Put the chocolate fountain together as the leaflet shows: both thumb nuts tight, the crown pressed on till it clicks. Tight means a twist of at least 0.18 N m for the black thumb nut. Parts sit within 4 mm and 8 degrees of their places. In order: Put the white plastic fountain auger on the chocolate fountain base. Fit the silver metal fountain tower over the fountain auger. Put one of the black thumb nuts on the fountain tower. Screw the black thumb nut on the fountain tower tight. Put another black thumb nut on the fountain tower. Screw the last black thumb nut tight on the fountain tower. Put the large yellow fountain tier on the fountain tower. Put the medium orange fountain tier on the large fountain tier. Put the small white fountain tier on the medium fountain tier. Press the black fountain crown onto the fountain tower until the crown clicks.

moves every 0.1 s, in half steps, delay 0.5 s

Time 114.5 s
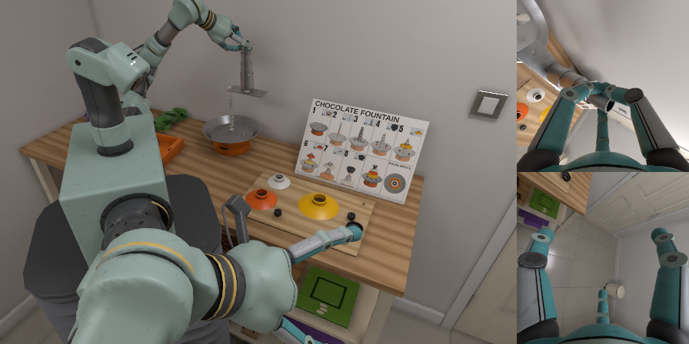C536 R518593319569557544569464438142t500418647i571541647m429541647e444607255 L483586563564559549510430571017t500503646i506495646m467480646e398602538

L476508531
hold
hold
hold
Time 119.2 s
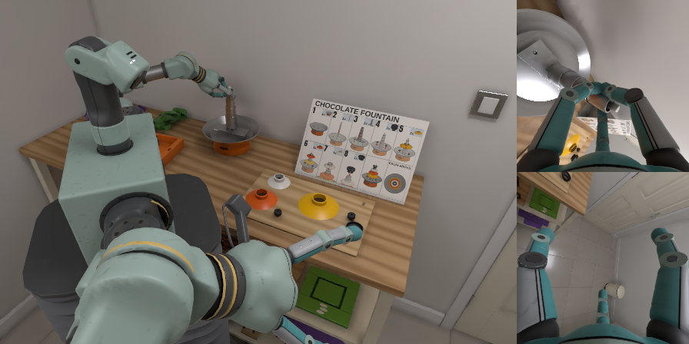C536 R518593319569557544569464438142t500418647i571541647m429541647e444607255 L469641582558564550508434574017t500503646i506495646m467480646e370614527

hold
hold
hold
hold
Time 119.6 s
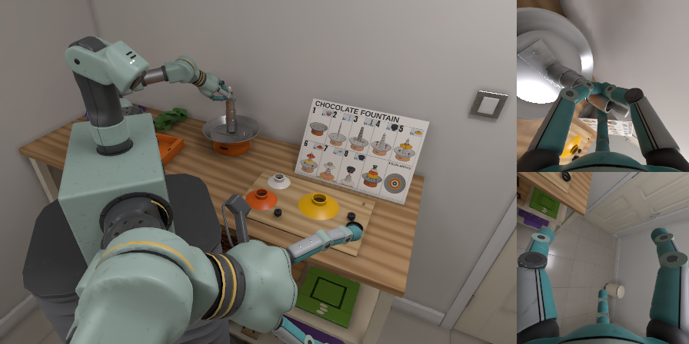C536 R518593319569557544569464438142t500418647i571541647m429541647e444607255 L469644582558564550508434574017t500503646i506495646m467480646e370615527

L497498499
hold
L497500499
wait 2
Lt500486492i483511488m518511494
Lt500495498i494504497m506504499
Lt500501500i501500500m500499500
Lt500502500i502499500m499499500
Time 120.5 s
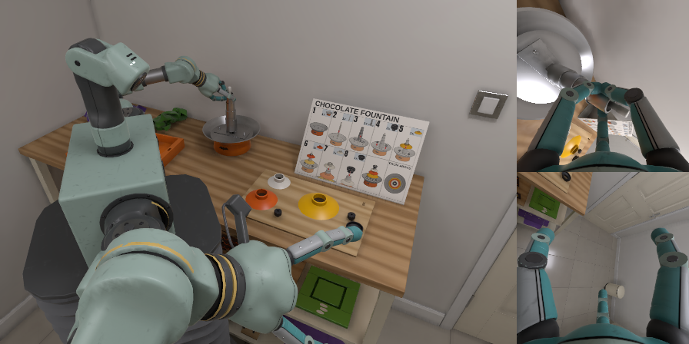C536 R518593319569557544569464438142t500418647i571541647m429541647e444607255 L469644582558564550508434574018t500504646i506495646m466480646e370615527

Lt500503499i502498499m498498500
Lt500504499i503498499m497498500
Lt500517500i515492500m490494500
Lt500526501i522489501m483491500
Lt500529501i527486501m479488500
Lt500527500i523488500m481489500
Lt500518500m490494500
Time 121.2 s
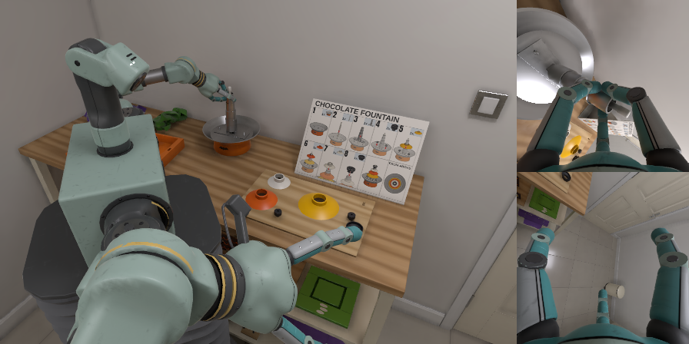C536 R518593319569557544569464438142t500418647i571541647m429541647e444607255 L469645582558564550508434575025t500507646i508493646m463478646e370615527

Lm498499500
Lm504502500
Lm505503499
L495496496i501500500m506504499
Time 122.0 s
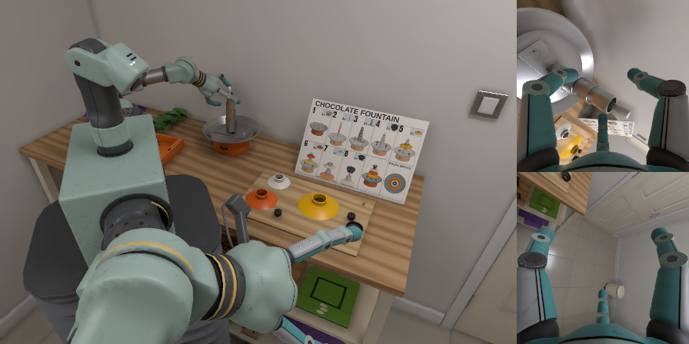C536 R518593319569557544569464438142t500418647i571541647m429541647e444607255 L469645582558564550508434574093t500549647i542476646m442466647e370615527

L476476402490498508500m506504500e481496486
L525496392487496509500m506504500e518480515
L570514391486496512500m505503500e562472546
L591520395486496512500e590468560
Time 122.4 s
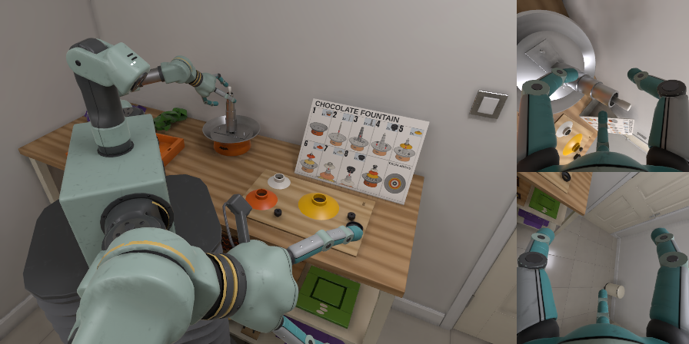C536 R518593319569557544569464438142t500418647i571541647m429541647e444607255 L464642577558564550508434575088t500549647i542476646m449470646e364616523

L598524400486496512500e614470565
L600526404485496510500
L601526406485496510500
L601526406485496510500
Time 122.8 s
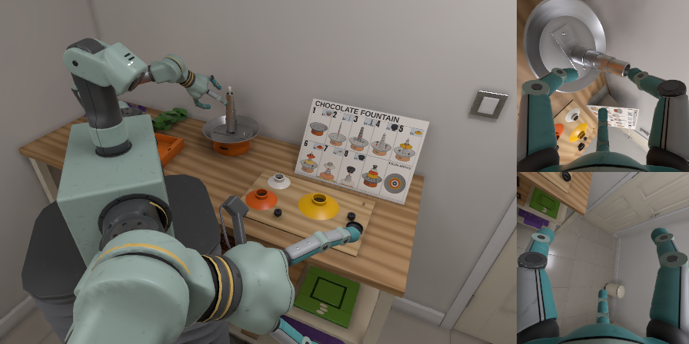C536 R517593319569557544569464438142t500418647i571541647m429541647e444607255 L464640560554569548510439578083t500549647i542476646m456475646e365614524

L602526407485496510500
L602526407486496512500
L600526408488496511500
L600526408487496509500e663488497
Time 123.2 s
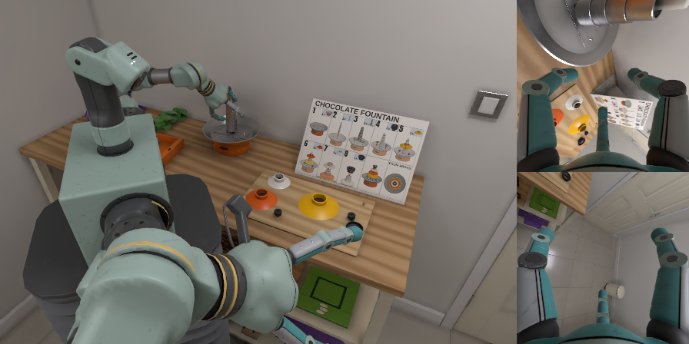C536 R518593319569557544569464438142t500418647i571541647m429541647e444607255 L481645543548577543511446584082t500549647i542476646m457475646e385609535

L600526408487496509500
L600524408487496509500
L600524408485496510500
L600526408485496510500
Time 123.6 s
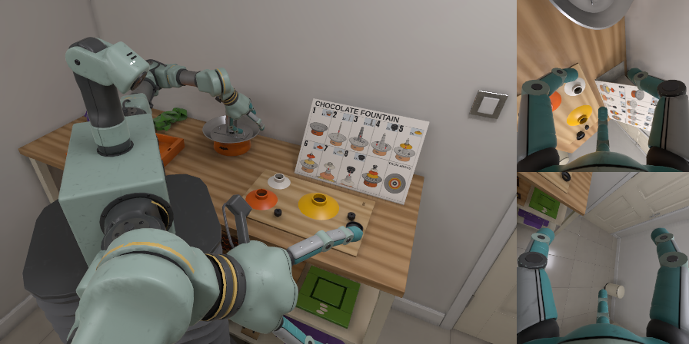C536 R518593319569557544569464438142t500418647i571541647m429541647e444607255 L499650527542583537513454588082t500549647i542476646m457475646e414608540

L600526408485496510500
L601526410487496509500
L601526410487496509500
L601526410487496509500
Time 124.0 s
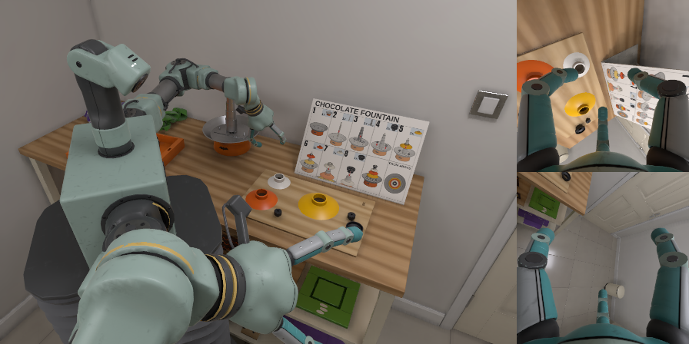C536 R518593319569557544569464438142t500418647i571541647m429541647e444607255 L517655512536588531513462592082t500549647i542476646m457475646e441606537

L600526408487496509500
L599526411487496509500
L599528411486496508500
L599530411484496509500
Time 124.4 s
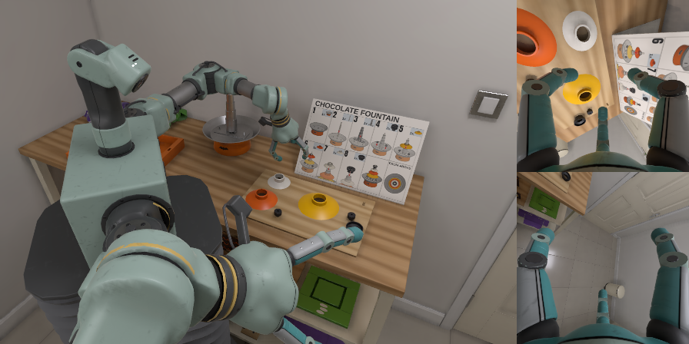C536 R518593319569557544569464438142t500418647i571541647m429541647e444608255 L535661496529593525513471595082t500549647i542476646m457475646e464606527

L599532411484496509500
L599532414487496509500
L593540419487496509500
L584548429488498507500
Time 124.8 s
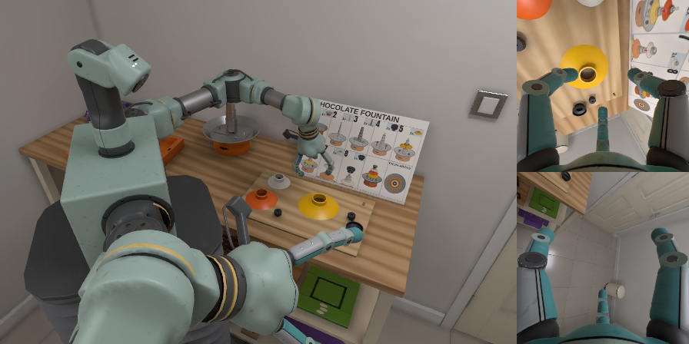C536 R518593319569557544569464438142t500418647i571541647m429541647e444608255 L552666481522596518512479597082t500549647i542476646m457475646e483608512

L557558455491498505500
L529558482494498501500
L507542501
L498520505499500498500
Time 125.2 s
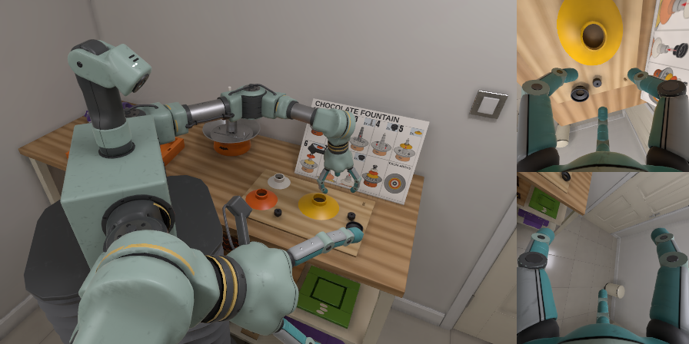C536 R518593319569557544569464438142t500418647i571541647m429541647e444608255 L570672465515598510510488599082t500549647i542476646m457475646e498613491

hold
hold
hold
L499522503t500496499i496502500m504502500
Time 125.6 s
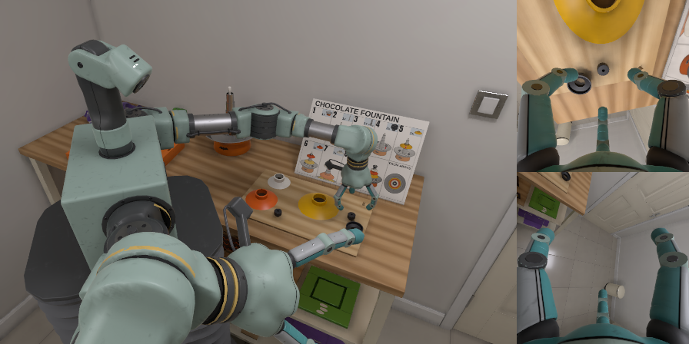C536 R518593318569557544569464438142t500418647i571541647m429541647e444607255 L578682459512599506509493599082t500549647i542476646m457475646e503620478

L503546505t500488499i489506500m510506500
L504564507t500488500m510506500
L503562505t500488500i490506500m510506500
L502552504t500490500i491505500m510506500
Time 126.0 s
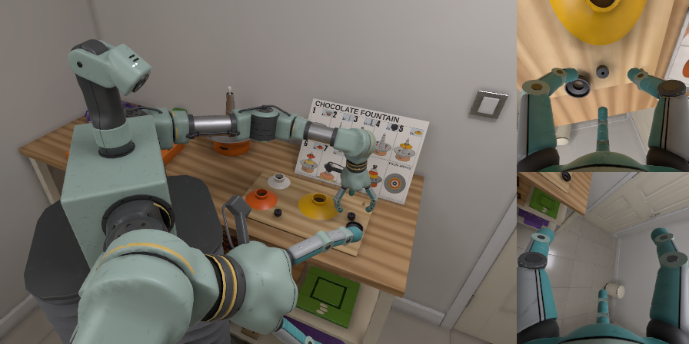C536 R518593319569557544569464438142t500418647i571541647m429541647e444608255 L578683459512599506509493599082t500549647i542476646m457475646e503620478

L502538504t500497499i495503499m505503499
L499522503t500498500i498501500m502501500
Lt500498500i498501500m502501500
Lt500493499i493504498m507504498
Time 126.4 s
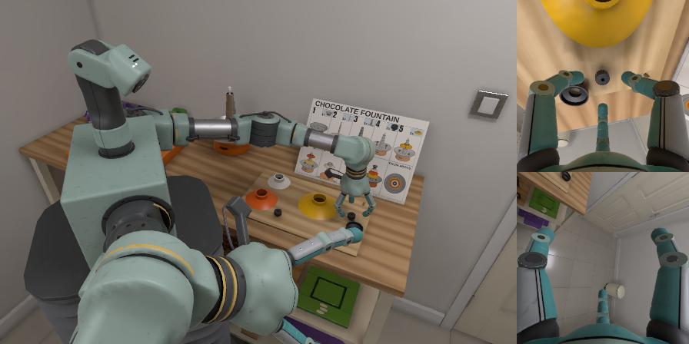C536 R518593319569557544569464438142t500418647i571541647m429541647e444607255 L579692460512599506510493599058t500536647i532481646m467481647e503626474

Lt500499500i499501500m501501500
Lt500496499i494503499m506503499
Lt500502501i502499501m499499501
Lt500501501m499499501
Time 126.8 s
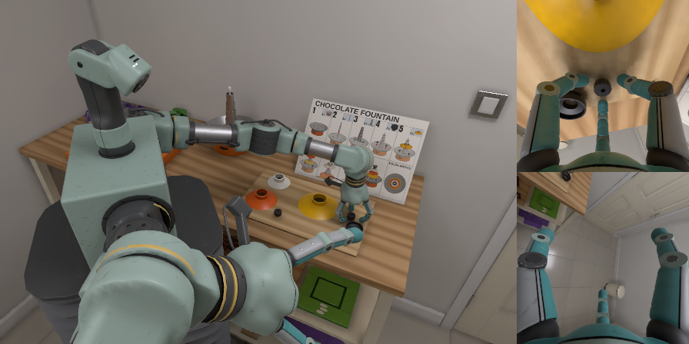C536 R518593319569557544569464438142t500418647i571541647m429541647e444608255 L580697460512599506510493599047t500531646i527484646m472484646e504629472

hold
L494496501
hold
hold
hold
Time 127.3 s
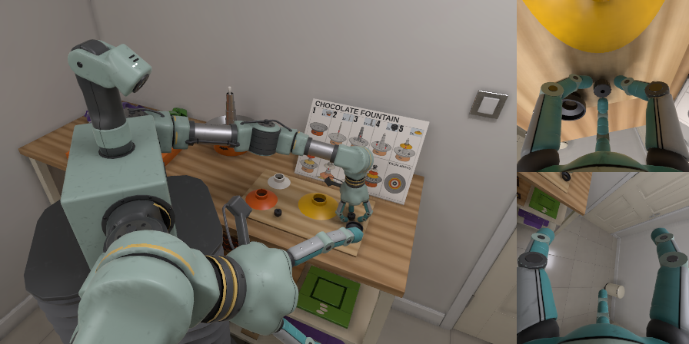C536 R518593319569557544569464438142t500418647i571541647m429541647e444608255 L580698460512599506509493599041t500529647i524486646m476486646e504629472

Lt500495500i497502501m503502500
Lm504503500
Lt500494500i496502500
Lt500494500i495503500m504502500
Lt500495500i495503500m504502500
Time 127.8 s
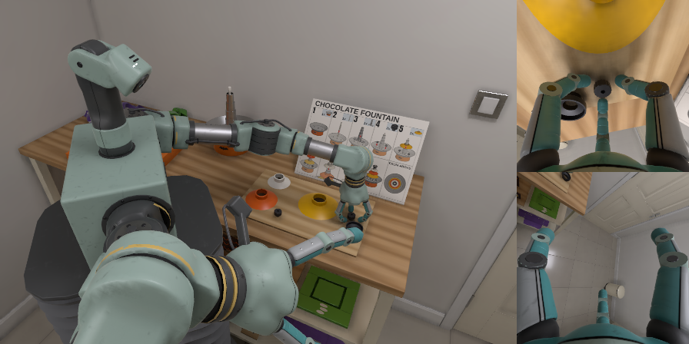C536 R518593319569557544569464438142t500418647i571541647m429541647e444608255 L579697460512599506509493599042t500529647i525486646m475486647e503629472

Lt500494500i495503500m504502500
Lt500494500i495503500m504502500
Lt500500499i495503500m504502500
Lt500498499i497502499m502501499
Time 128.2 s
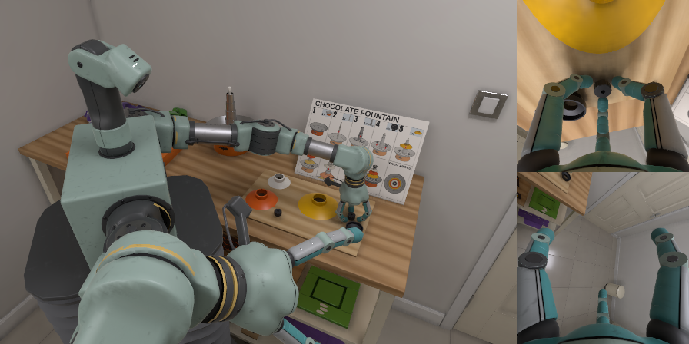C536 R518593319569557544569464438142t500418647i571541647m429541647e444608255 L579697460512599506509493599031t500522647i521488647m479488647e503629472

Lt500493497i492505495m507504496
Lt500488495i487507492m512507493
Lt500488495i486508492m514508493
hold
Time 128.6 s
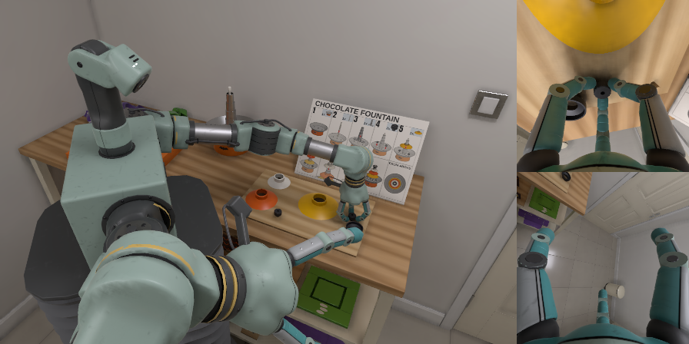C536 R518593319569557544569464438142t500418647i571541647m429541647e444607255 L579697460512599506509493599023t500518647i517490648m482490647e503629472

Lt500491496i489507494m511506495
Lt500493497i491506496m509505496
hold
L496494502
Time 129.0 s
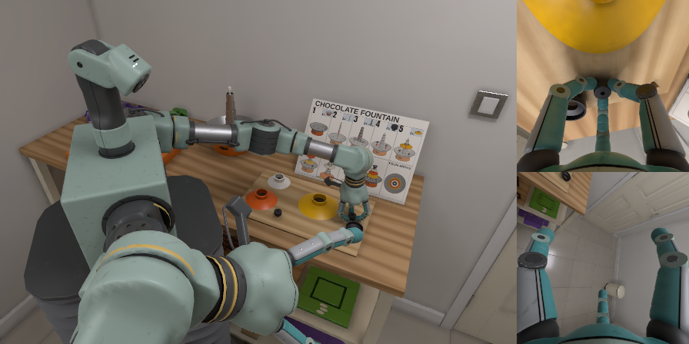C536 R518593319569557544569464438142t500418647i571541647m429541647e444607255 L579697460512599506509493599020t500517646i516490646m483491646e503629472

L496482502i490507495
L496466502
L494442506500494500500
L491426512500488500500
L481422536500474500500
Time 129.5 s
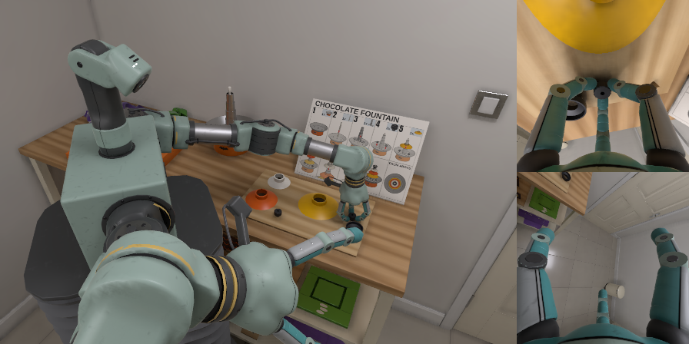C536 R518593319569557544569464438142t500418647i571541647m429541647e444608255 L579697460512599506510493599021t500517646i516490647m483490646e503629472

L468430563500464500500e481454565
L458444582500456500500e473462576
L455452593500454500500e469468576
L454458594498452501500e466472571
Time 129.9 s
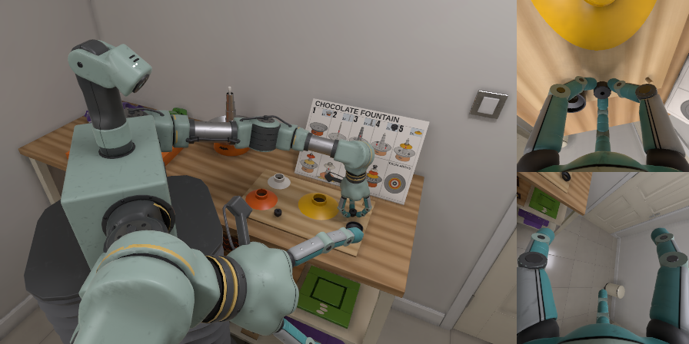C536 R518593319569557544569464438142t500418647i571541647m429541647e444608255 L579690461512599506507493600021t500517646i516491647m483490646e503625475

L455462596498452501500
L453464597498452501500
L453464597500454500500
L453466597500454500500
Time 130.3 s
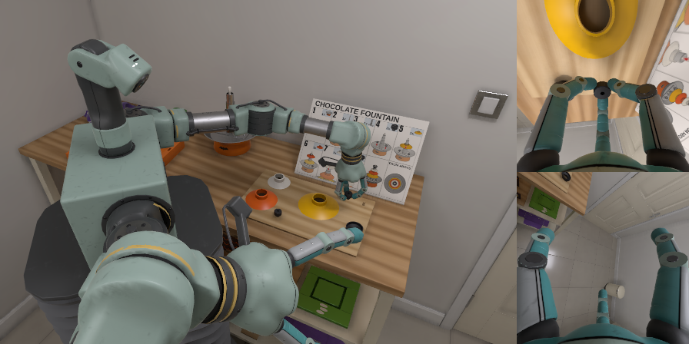C536 R518593319569557544569464438142t500418647i571541647m429541647e444607255 L573679473511599509483493598021t500517646i516491647m483490646e499618488

L453468597500454500500
L451468598500452500500
L448470597501452502500
L447470595501454502500
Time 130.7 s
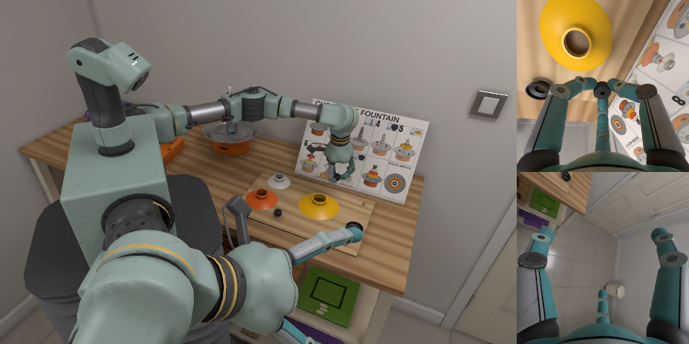C536 R518593319569557544569464438142t500418647i571541647m429541647e444607255 L566673489508599511456493590021t500517646i516491647m483490646e492613500

L445474594500454500500
L442476594500454500500
L439478593500452500500
L434480591500452500500
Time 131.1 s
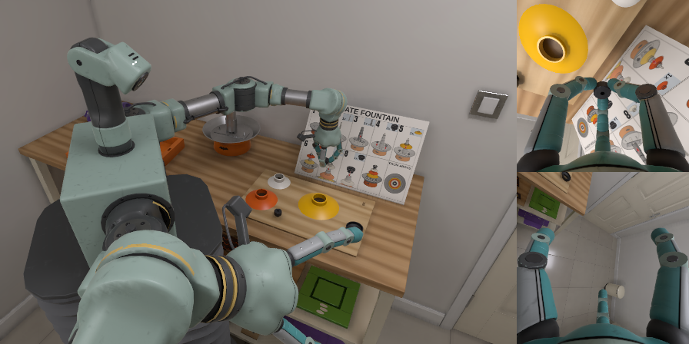C536 R518593319569557544569464438142t500418647i571541647m429541647e444607255 L558668506505599513433493574021t500517646i516491647m483490646e485609510

L430482589500452500500
L428484585500454500500
L424486583500454500500
L423490579500454500500
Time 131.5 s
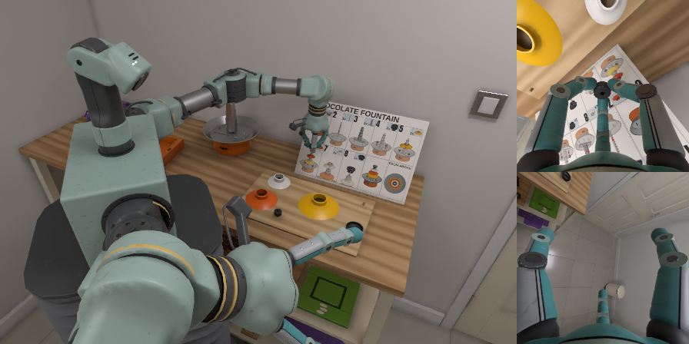C536 R518593319569557544569464438142t500418647i571541647m429541647e444607255 L548664522501599514415493553021t500517646i516491647m483490646e477606517

L419492577500452500500
L414496572500452500500e443488534
L411500570500452500500
L409500566500454500500
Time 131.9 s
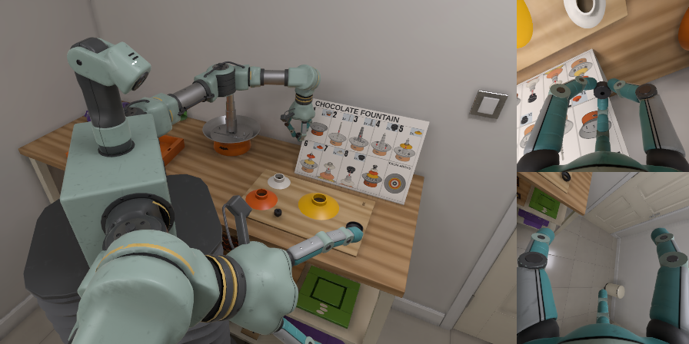C536 R518593319569557544569464438142t500418647i571541647m429541647e444607255 L536662537497599514404493527021t500517646i516491647m483490646e467604525

L409504566500454500500
L409506564498454501500
L409508564498452501500
L408512562500452500500
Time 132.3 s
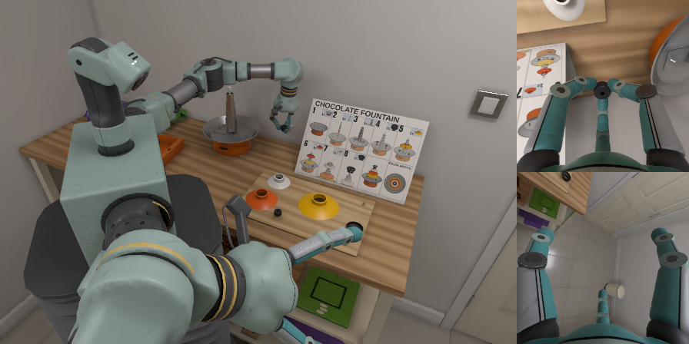C536 R518593319569557544569464438142t500418647i571541647m429541647e444607255 L522661549493599512400493499021t500517646i516491647m484490646e456602531

L410520561501454502500
L414534552501454502500
L423550542500456500500
L438556532500468500500
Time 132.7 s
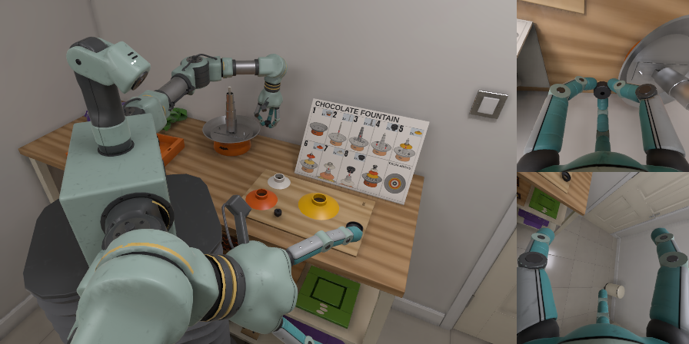C536 R518593319569557544569464438142t500418647i571541647m429541647e444607255 L507663560490599509404493472021t500517646i516491647m484490646e445603536

L451550523
L470532512
hold
L497500499502500499500
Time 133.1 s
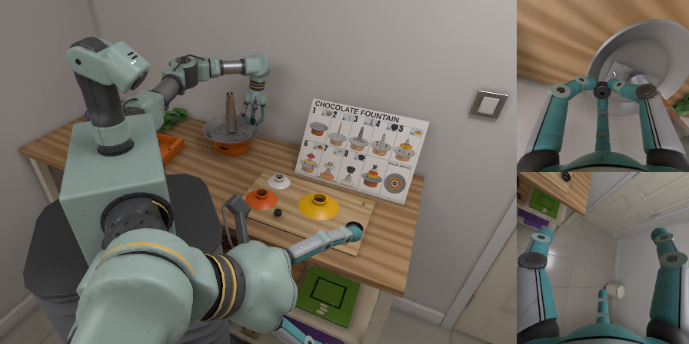C536 R518593319569557544569464438142t500418647i571541647m429541647e444607255 L492668570487599506416493447021t500517646i516491647m483490646e435605538

hold
hold
L497500495503500496500
L498506492503500494500
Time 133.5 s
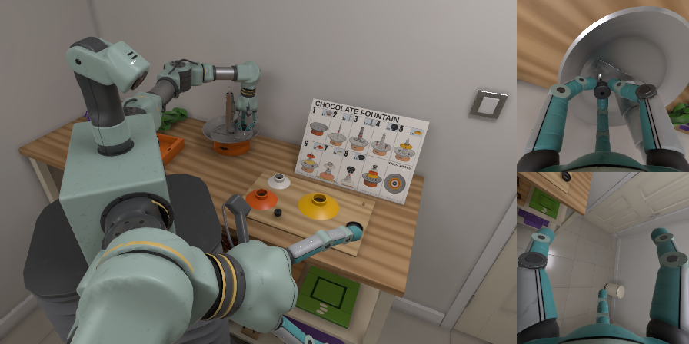C536 R518593319569557544569464438142t500418647i571541647m429541647e444607255 L486676573487599505420493441021t500517646i516491647m483490646e430608539

L498510492
L499512494503500496500
L498512496i489506495m508506496
L499512498
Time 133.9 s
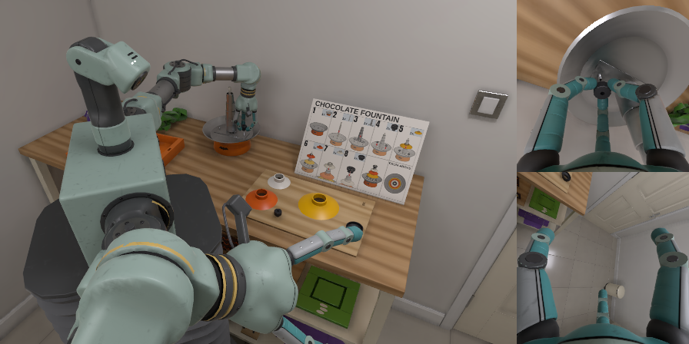C536 R518593319569557544569464438142t500418647i571541647m429541647e444607255 L486675573488599506420494440021t500517646i516491647m483490646e430608539

L497512499
L497512499
L497508499
hold
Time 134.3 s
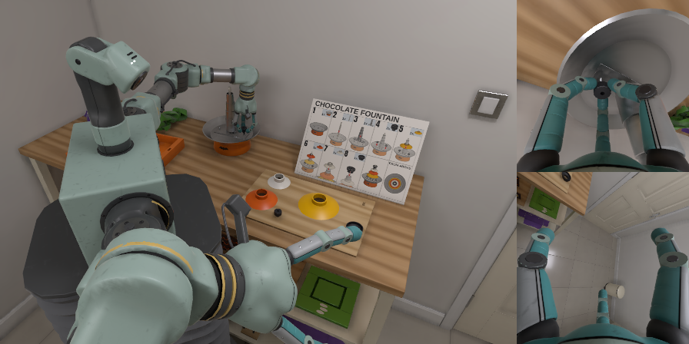C536 R518593319569557544569464438142t500418647i571541647m429541647e444607255 L486678572490599508420497440021t500517646i516491647m483490646e428609539

Lt500492497i490507494m510507495
Lt500491496i488508493m511507494
Lt500490496i487508493m513508494
Lt500492497i490506495m510506495
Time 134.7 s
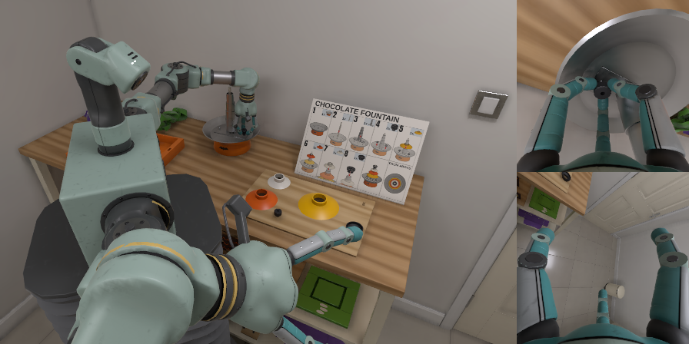C536 R518593319569557544569464438142t500418647i571541647m429541647e444607255 L486680572490599508420497440021t500517646i516490647m483491646e428610539

Lt500497499i497502499m503502499
Lt500501500i501500500m499500500
Lt500503500i502499500m498499500
Lt500504500i503499500m497499500
Li502499500m497499500
Lt500502500i502499500m498499500
Lm501500500
L499498498501500502500t500502500m501500500
L503498501503500514500
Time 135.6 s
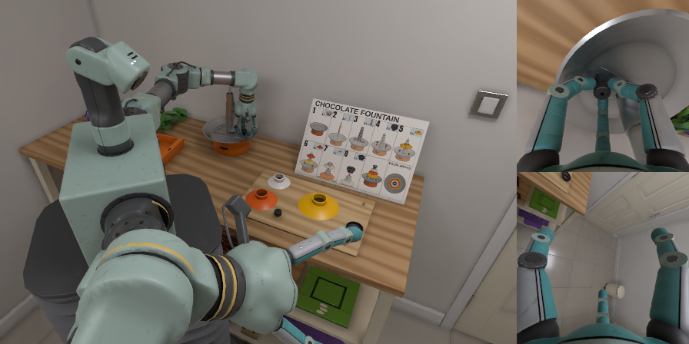C536 R518593319569557544569464438142t500418647i571541647m429541647e444607255 L486680572490599508420497440025t500518647i518489647m481489647e428610539

L504498503505496525500
L505496502506486524500
L503496501508474514500
L500496500511464503500
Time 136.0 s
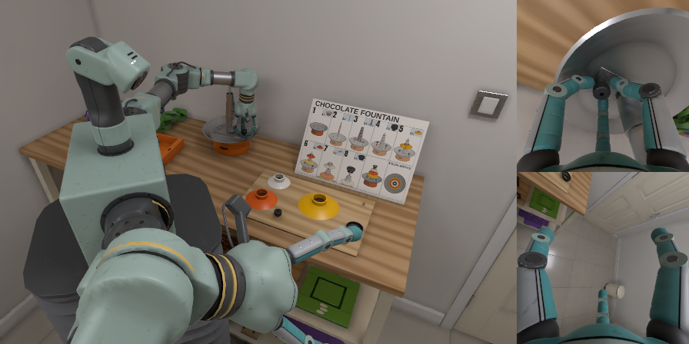C536 R518593319569557544569464438142t500418647i571541647m429541647e444607255 L486681572490599508420497440029t500521647i520488647m480489647e428610539

L496498500511460499500
L496496500511460496500
L497498499511460494500
L499498498511460494500
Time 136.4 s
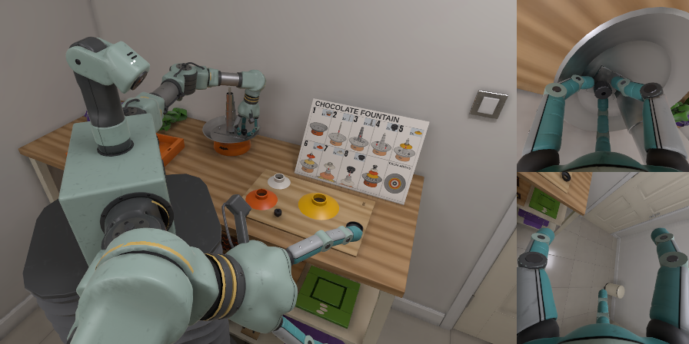C536 R518593319569557544569464438142t500418647i571541647m429541647e444607255 L486681573477597510425489435030t500523647i520488647m480489647e436610538

L499498498509458495500
Re503500501 L499496498510458497500e508490498
L499496498510460497500
L499496498507474496500
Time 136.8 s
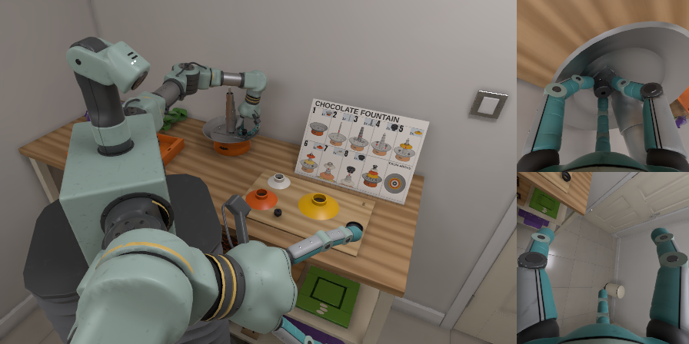C536 R518593319569557544569464438142t500418647i571541647m429541647e444607255 L486680573476597510442495419030t500523647i520488647m480489647e437609538

L497496499504486498500
hold
hold
hold
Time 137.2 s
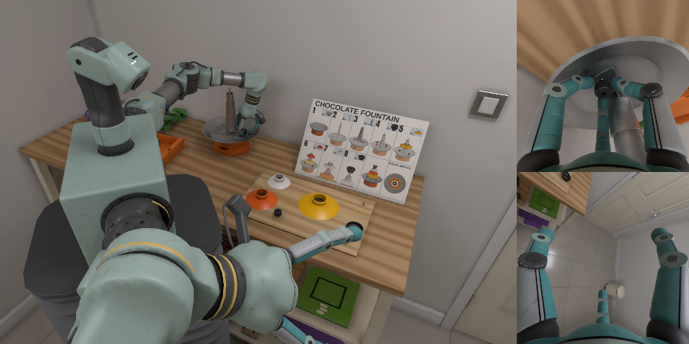C536 R518593319569557544569464438142t500418647i571541647m429541647e444607255 L486681573476597510464501407030t500523647i520488647m480489647e438608538

Lm499500500
hold
L499498498
hold
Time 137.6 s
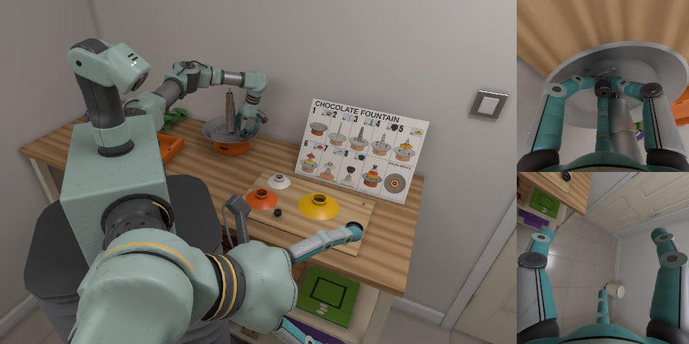C536 R518593319569557544569464438142t500418647i571541647m429541647e444607255 L486680573476597510470503405030t500523647i520488647m480489646e438608538

hold
L499498498498508501500t500495500i496503500m504502500
L499498498496522500500
L499498498487558505500t500495500i496503500m504503500
L497498499476596511500t500496498i496502498m503502498
L497498499469624515500t500490495i488507494m511506494
L498498501467632516500t500484492i482511489m518510489
L498496501468628513500t500486493i483511490m516508491
L497496499472616511500t500485493m516508491
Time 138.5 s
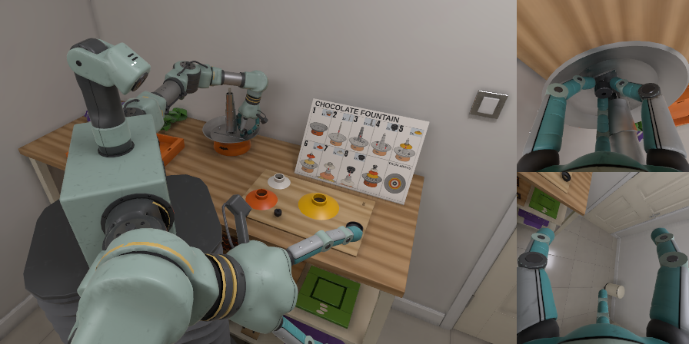C536 R518593319569557544569464438142t500418647i571541647m429541647e444607255 L486681572476597510463501407024t500520647i518490647m483490647e437608538

L497494499482580508500i483511490
Lt500484492i482512489
hold
L497494499498502501500
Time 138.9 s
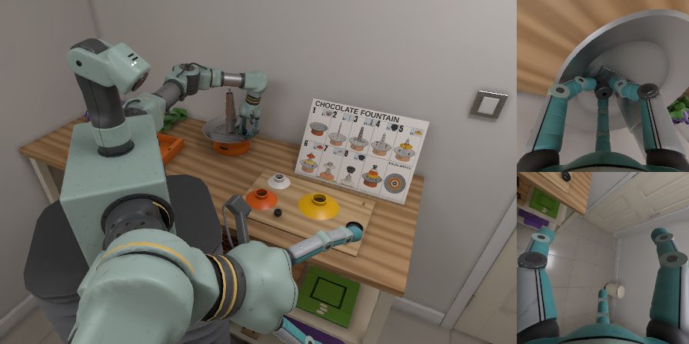C536 R518593319569557544569464438142t500418647i571541647m429541647e444607255 L486681572476597510413483454020t500518646i516490646m485492645e437611538

hold
hold
L497494499502492499500t500488494i487510492m512505495
L497494499506478499500t500496499i495503498m504502499e506488499
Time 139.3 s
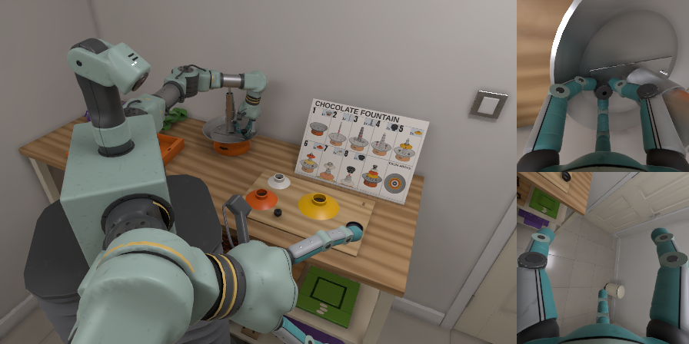C536 R518593319569557544569464438142t500418647i571541647m429541647e444607255 L486681573477597511403477497020t500518646i516490646m486492644e436612538

L497494499515442494500t500501500i501500500m499500500
L499496498524404489500t500502500i501499500m498500500
L499498498529376486500t500502499
L499498498531366485500
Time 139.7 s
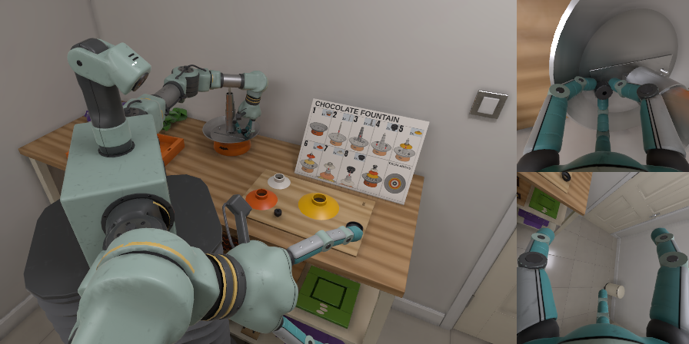C536 R518593319569557544569464438142t500418647i571541647m429541647e444607255 L486681573477597510403477498020t500518646i516490646m486492644e437612538

L499496498531370485500m499500500
L499496498527384487500
L499498498518422492500
L499498498510460497500
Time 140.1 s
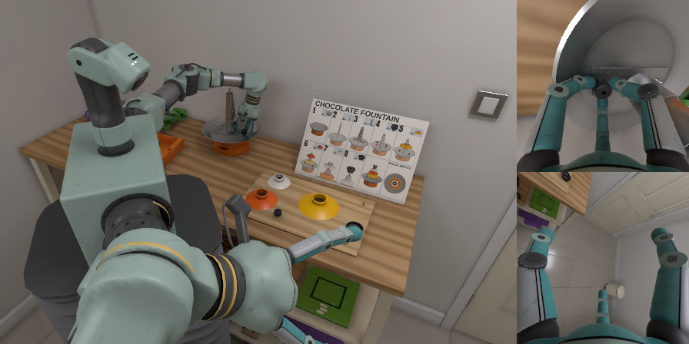C536 R518593319569557544569464438142t500418647i571541647m429541647e444607255 L486681573477597511410483461025t500520647i519490647m484490645e437610538

hold
L497496499502498499500
hold
Lm501501499
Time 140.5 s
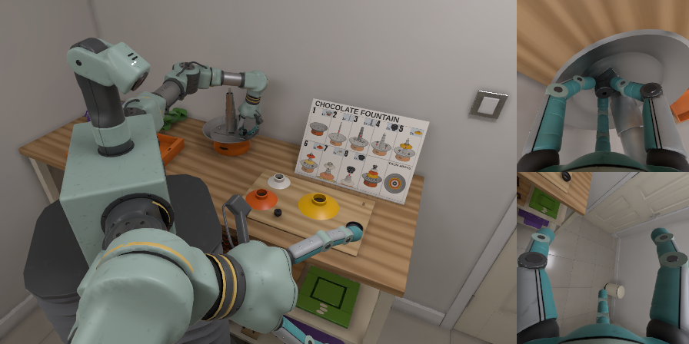C536 R518593319569557544569464438142t500418647i571541647m429541647e444607255 L486681573476597510460500408026t500522646i518489646m483490645e438609538

Lt500497500i497502500m501500501
L499498498498508501500t500496500
L499498498495520503500t500501500i496502500
L497498499485558506500i501500500m503502501
